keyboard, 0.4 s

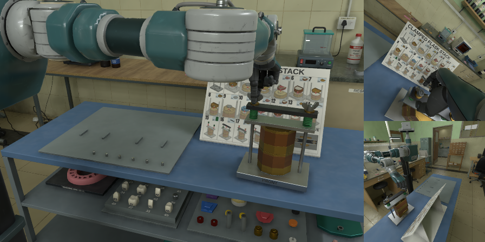R 206 300 824, 0 100 0, 40 0 92, 27, tips 15 18 124, 15 76 125, 6 44 73, -10 41 64, -22 39 59. Base. Camera 1397, -1 41 91, 100 2 0

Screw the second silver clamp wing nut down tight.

> a1 r4 s2 x1 index 0 -1 0 middle 0 -1 0 ring 0 -1 2
